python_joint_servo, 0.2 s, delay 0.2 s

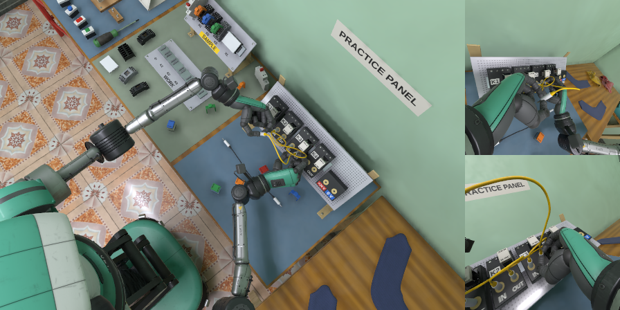R joints 68 24 -76 77 -35 -65 157, 743 -95 140, 92 31 -25, 39 -79 46, 0, tips 18 35 106, 19 55 108, 7 45 63, -10 43 56, -22 42 51. L joints 78 11 -31 49 82 -74 29, 667 0 219, -36 -80 -48, -93 29 23, 0, tips 19 -36 106, 19 -56 107, 6 -45 63, -10 -43 56, -22 -41 51. Torso joints 218. Base. Camera 382 -212 1125, 19 23 -95, 77 -64 0
right.servo_j([1.194, 0.419, -1.333, 1.336, -0.604, -1.133, 2.741])
right.gripper.move(0.000)
right.move_thumb(0.018, 0.035, 0.106)
right.move_index(0.019, 0.055, 0.108)
right.move_middle(0.007, 0.045, 0.063)
right.move_ring(-0.010, 0.043, 0.056)
right.move_little(-0.022, 0.042, 0.051)
left.servo_j([1.356, 0.194, -0.535, 0.864, 1.429, -1.299, 0.513])
left.gripper.move(0.000)
left.move_thumb(0.019, -0.036, 0.106)
left.move_index(0.019, -0.056, 0.107)
left.move_middle(0.006, -0.045, 0.063)
left.move_ring(-0.010, -0.043, 0.056)
left.move_little(-0.022, -0.041, 0.051)
torso.move(0.218)
base.move(0.000, 0.000, 0.000)

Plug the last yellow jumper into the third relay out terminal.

right.servo_j([1.192, 0.425, -1.329, 1.352, -0.598, -1.139, 2.727])
right.move_thumb(0.020, 0.049, 0.100)
right.move_index(0.022, 0.041, 0.100)
right.move_middle(0.007, 0.045, 0.062)
right.move_ring(-0.011, 0.043, 0.055)
right.move_little(-0.021, 0.042, 0.051)
left.servo_j([1.358, 0.193, -0.535, 0.861, 1.429, -1.300, 0.512])
left.gripper.move(0.001)
left.move_thumb(0.020, -0.040, 0.105)
left.move_index(0.020, -0.052, 0.104)
left.move_little(-0.021, -0.041, 0.052)
